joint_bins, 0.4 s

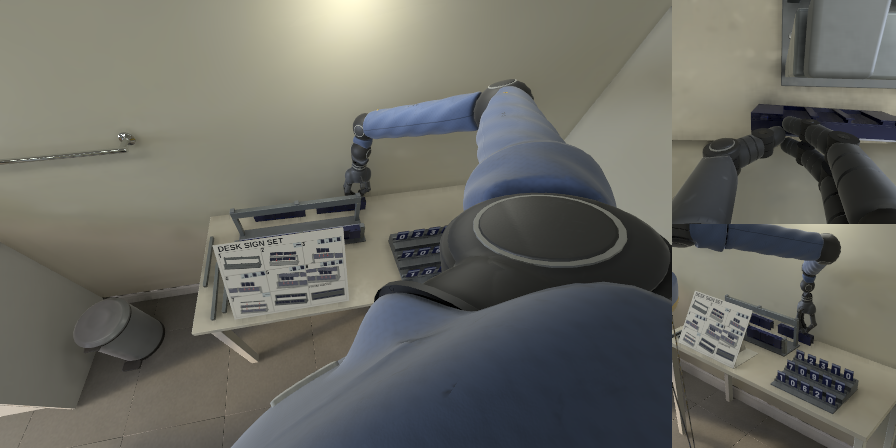R joints 65 67 -92 80 -60 -7 45, 692 -679 82, 5 -2 -100, 55 84 1, 0, tips 0 -10 174, 15 7 177, -15 6 177. Torso joints 887. Base. Head -41 52. Camera 113 -60 955, 46 -40 -79, -65 -76 0

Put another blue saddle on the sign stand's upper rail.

125 126 128 125 131 128 127 0 128 153 113 128 108 117 128 108 117 128 128 128 128 128 128
